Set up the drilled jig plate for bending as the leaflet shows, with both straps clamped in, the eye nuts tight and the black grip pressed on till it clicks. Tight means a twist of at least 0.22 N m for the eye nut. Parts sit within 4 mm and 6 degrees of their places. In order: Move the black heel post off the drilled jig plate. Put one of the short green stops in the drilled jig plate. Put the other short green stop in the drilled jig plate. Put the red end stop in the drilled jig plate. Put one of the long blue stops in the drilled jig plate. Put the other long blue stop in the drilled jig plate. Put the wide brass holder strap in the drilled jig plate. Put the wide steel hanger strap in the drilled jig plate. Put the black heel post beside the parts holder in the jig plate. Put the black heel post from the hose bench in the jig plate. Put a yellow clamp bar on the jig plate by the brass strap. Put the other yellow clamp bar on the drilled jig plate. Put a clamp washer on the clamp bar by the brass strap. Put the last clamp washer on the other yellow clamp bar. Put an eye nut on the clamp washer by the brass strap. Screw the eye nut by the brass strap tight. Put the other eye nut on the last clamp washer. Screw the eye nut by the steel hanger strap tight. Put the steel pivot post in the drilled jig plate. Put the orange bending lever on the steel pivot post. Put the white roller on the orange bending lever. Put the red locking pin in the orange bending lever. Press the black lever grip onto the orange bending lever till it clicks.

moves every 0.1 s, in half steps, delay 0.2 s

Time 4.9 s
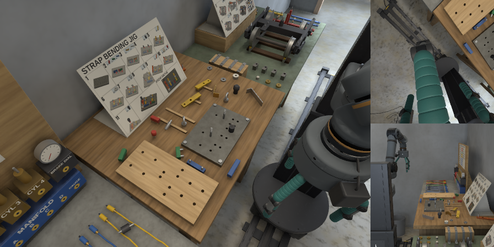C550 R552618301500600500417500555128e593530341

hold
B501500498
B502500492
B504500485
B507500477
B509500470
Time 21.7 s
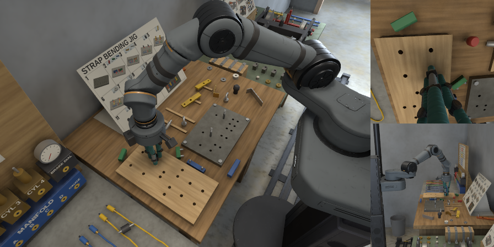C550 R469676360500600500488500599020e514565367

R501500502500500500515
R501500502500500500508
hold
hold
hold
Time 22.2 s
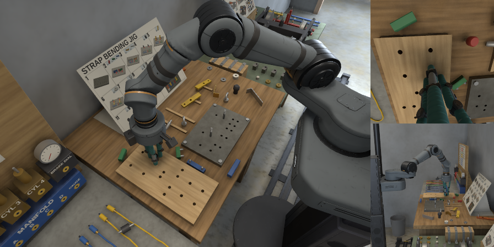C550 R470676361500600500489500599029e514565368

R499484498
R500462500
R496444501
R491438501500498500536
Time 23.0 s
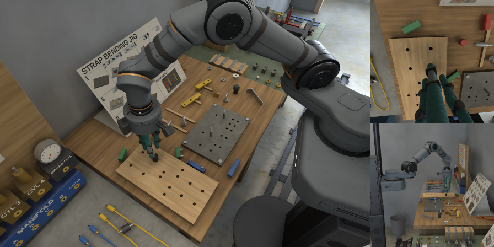C550 R462663362500600500482500598042e512561368

R400522518500478500500
R414520516501480502500
R435520511501486504500
R457522508501492504500
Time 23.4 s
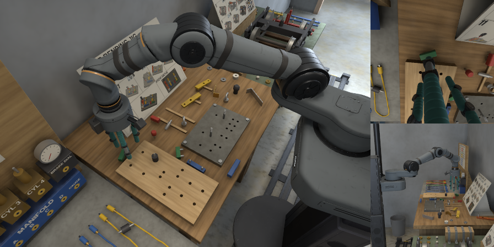C550 R440667366502600499466501594065e496577365

R477520506502496503500
R491516501501498502500
R496510501
R498506501
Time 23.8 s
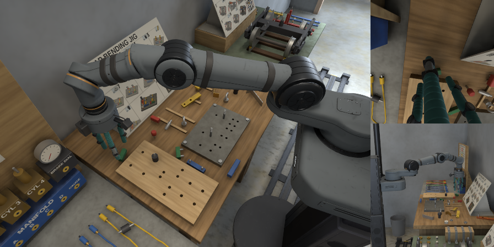C550 R435671367501600500462501593065e492585364

hold
hold
R497514502500504500500
R495528503500506500500
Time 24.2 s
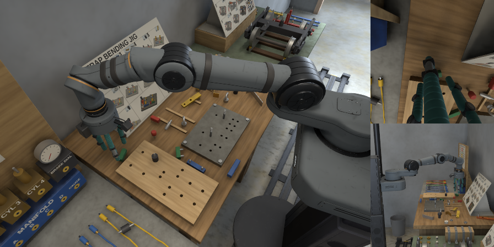C550 R435672367500600500462500593065e492586364

R497530502500504500500
R498524501
R500522500
R500518500
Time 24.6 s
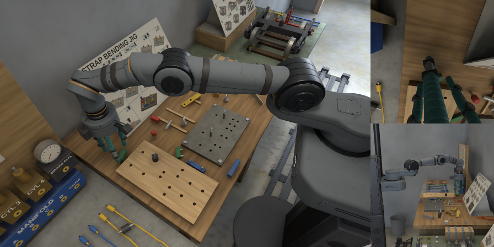C550 R434677368501600500465501594065e491590364

R498512501
R498504501
hold
R500498500500500500480
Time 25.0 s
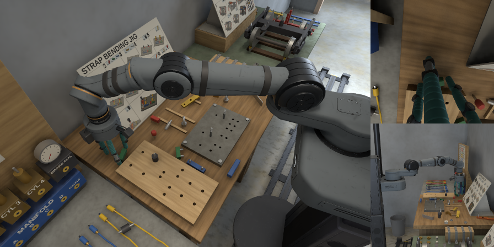C550 R434680368500600500465500594065e491592364

hold
hold
hold
hold
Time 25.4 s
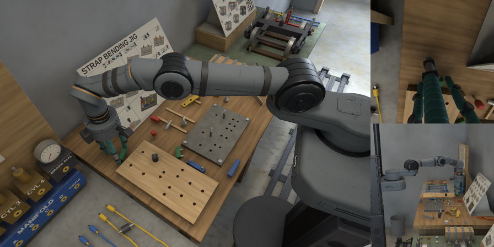C550 R434680368500600500465500594055e491592364

hold
hold
hold
R500482500
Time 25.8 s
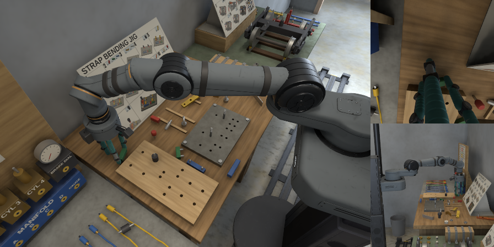C550 R434680368500600500465500594054e491592364

R501460502
R506448501
R514448503500502500500
R534458513500504500500
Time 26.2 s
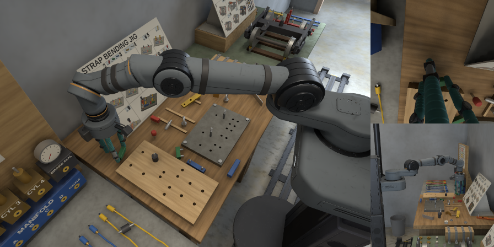C550 R434673368500600500465500594054e492587364

R560470524499508498500e548430537
R587478535499510498500e563426546
R606484541499512498500e575426548
R612488542499512498500
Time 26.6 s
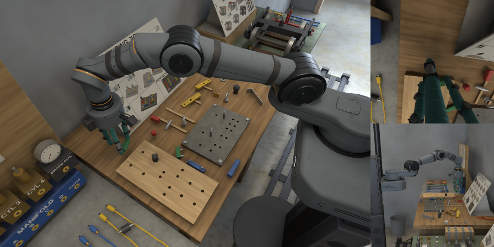C550 R446666373499600501470499595054e502571371

R613488541498512497500
R612488542499512496500
R610488543499514496500
R611488540499514496500
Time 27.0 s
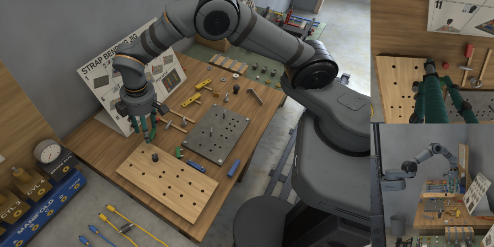C550 R471663382499600500479499598054e520556381

R612488542498512497500
R610488543499512498500
R610490543501512497500
R610490543499512496500
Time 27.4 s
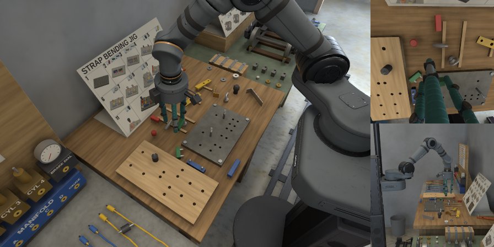C550 R495661392499600500489500599054e538546388

R609488541499512496500
R607488543499512498500
R602490539499512498500
R589496533501510497500e565486516
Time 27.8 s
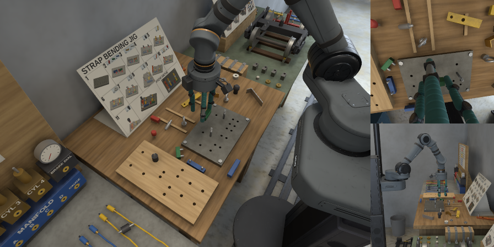C550 R517659400499600500497500600054e556538393

R573504528501508497500
R549520517499506498500
R527538511499504498500
R512548506
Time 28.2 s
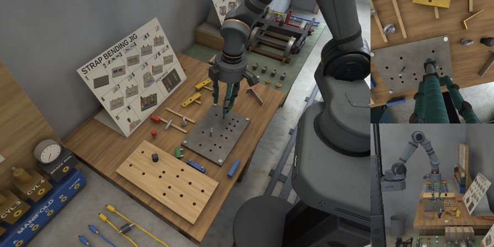C550 R535659407499600500504500600054e566537397

R502548503
R500542500
R500536500
R500524500
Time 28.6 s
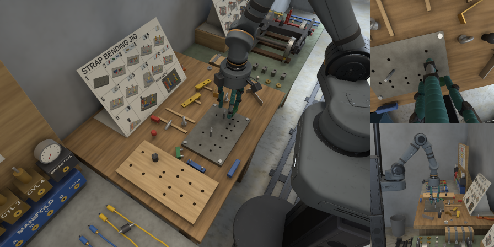C550 R538669408501600499506500600054e560543400

R500514500
R500508500
hold
R500500500
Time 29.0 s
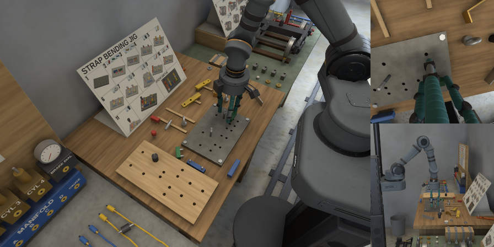C550 R538675408500600500506500600054e557546401

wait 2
R501500497
R499500496
R499502496500498500500
R501506497
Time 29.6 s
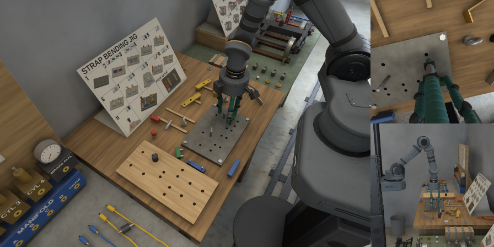C550 R537675408500600500506500600054e557546401

R502510499
R501510502
R500508500
R500508500
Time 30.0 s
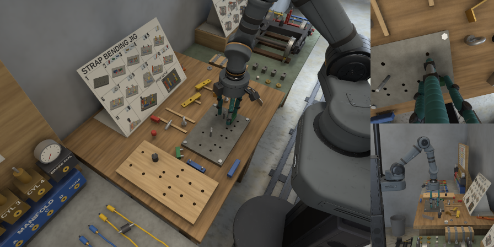C550 R538676407500600500505500600054e556547401

R500510500
R500510500
R500508500
hold
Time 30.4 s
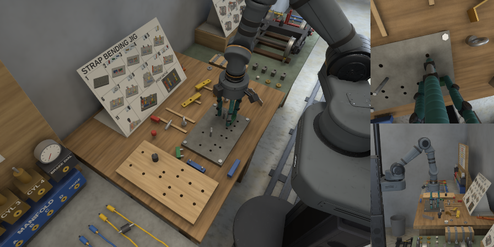C550 R537679407500600500505500600054e554549402

hold
R500502500502500499515
R500502500502500499508
hold
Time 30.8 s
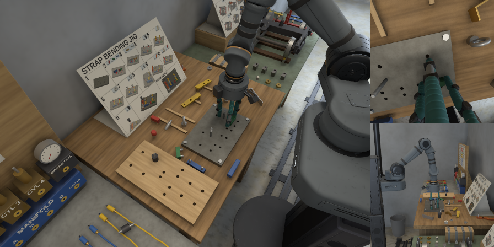C550 R537679407500600500505500600054e554549402

hold
R502488499
R500466500
R500448500
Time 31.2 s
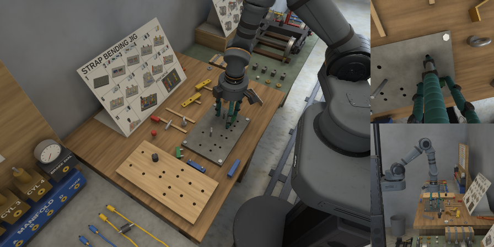C550 R538679407501600500505500600062e554548401

R500438500
R495436496499502498500
R489438491499506498500
R467456477500518500468
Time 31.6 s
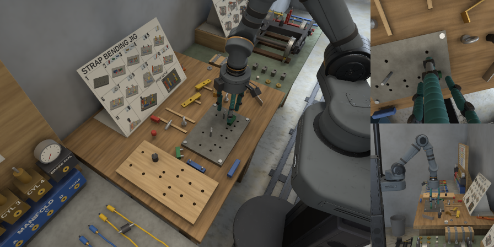C550 R537665407500600500505500600062e562539398

R439484457500532500500
R419506442499542498500e443522471
R408518434499548498500
R406520431500550500500
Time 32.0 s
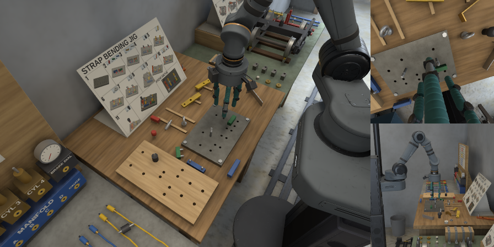C550 R528660400500600500523500597053e558538392

R405520432501550502500
R406520434501550502500
R408520434499548503500
R421520443499542503500
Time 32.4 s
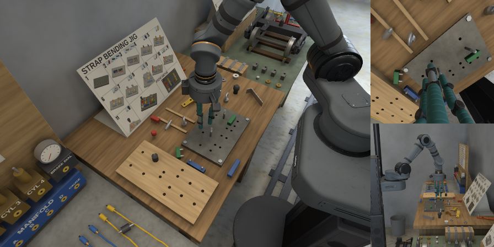C550 R507664385501600500558499582030e540545383

R437520454499534503500
R457522469499524503500
R478528486499512503500
R493528497
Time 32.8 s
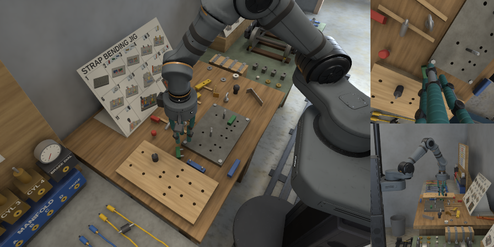C550 R490670373501600500580499560030e529552377

R500520500
R500510500501500502500
R500506500
R500504500
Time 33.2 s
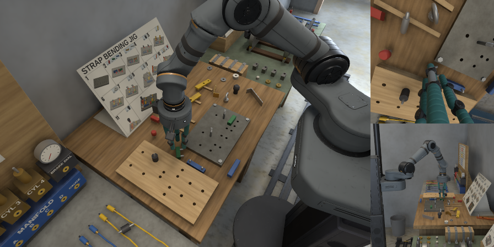C550 R489674373500600500581500558030e526555376

hold
hold
hold
R498514501
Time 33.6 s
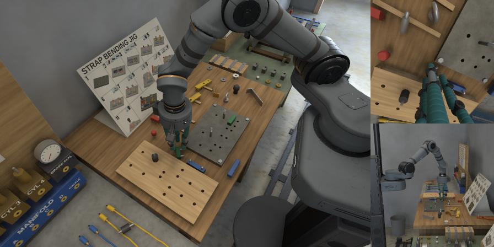C550 R489675373500600500581500558030e526555376

R497528502
R498530501
R498524501
R500520500
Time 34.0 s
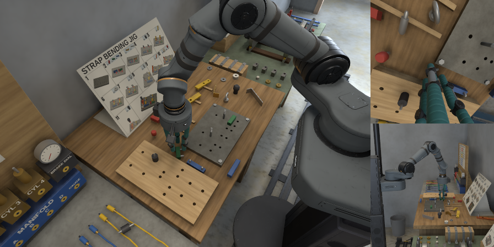C550 R489679373500600500581500558030e524559376

R500518500
R500512500
hold
hold
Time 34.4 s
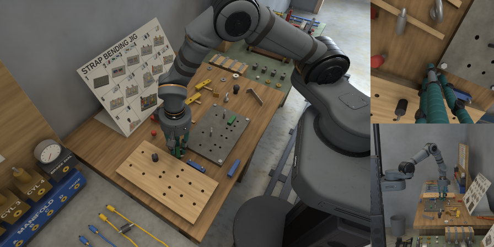C550 R489683373500600500581500558030e522561376

R500500500500500500480
hold
hold
hold
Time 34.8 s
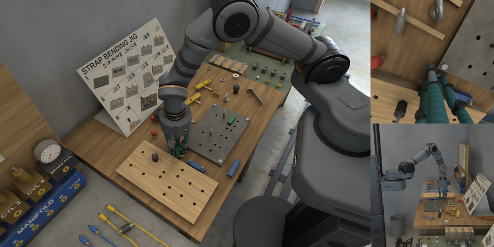C550 R489683373500600500581500558026e522561376

hold
hold
hold
hold
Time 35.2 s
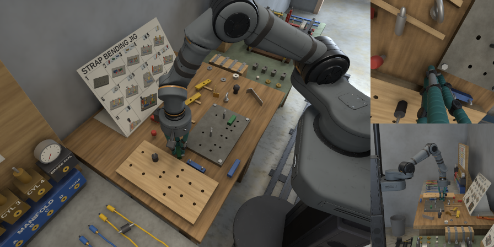C550 R489683373500600500581500558020e522561376

R500478500
R499456498
R499446496500494500500
R500448490500486500500
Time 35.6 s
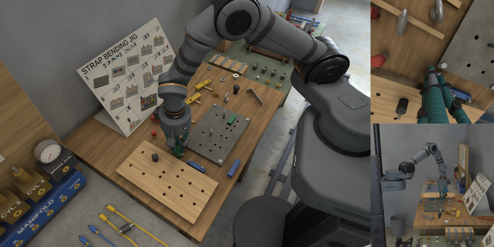C550 R489679373500600500581500558020e524558376

R497464475499468498500
R496482459499446498500
R495494443500424500500e499502467
R492498432500410500500
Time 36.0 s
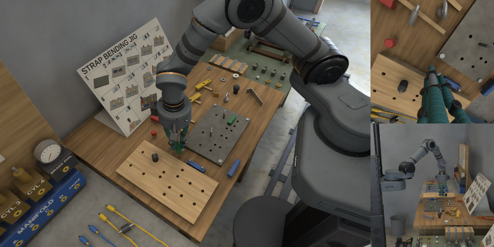C550 R488670368500600500564500577020e527552373

R494500429500406500500
R492500428500404500500
R491500431499408498500
R493498437497416499500
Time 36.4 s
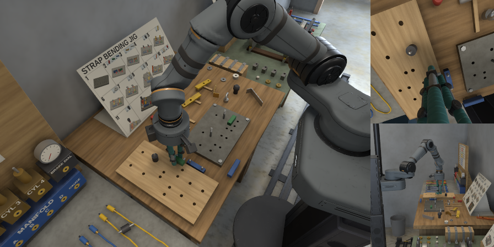C550 R486670350500600501489499599020e525553363

R494498446498428501500
R496500456498440501500
R497506471500456500500
R496510481500472500500
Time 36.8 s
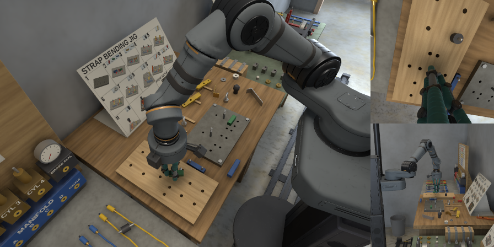C550 R485670339500600500441500581020e523554355

R499514491
R501512497500496500500
R500508500
R500504500
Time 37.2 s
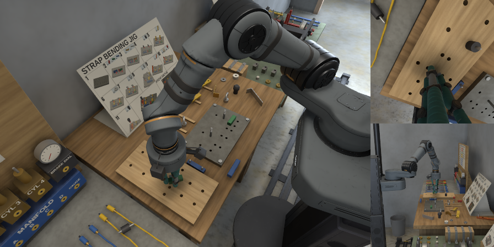C550 R485673337500600500433500575020e521556353

R500502500
hold
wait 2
R497500499499504503500
R496500498497506507500
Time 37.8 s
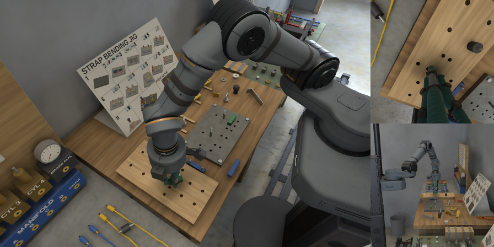C550 R485674337500600500434500575020e521556353

R497504499499504506500
R501508502
R500510500
R500510500
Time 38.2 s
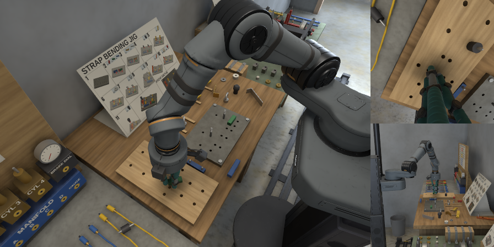C550 R484675337497600500436498577020e522556353

R500510500
R500510500
R500508500
R500500500
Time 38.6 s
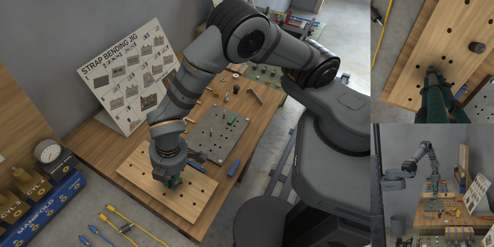C550 R484677337497600500436498577020e521558352

hold
hold
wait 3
R500500500500500500514
R500500500500500500507
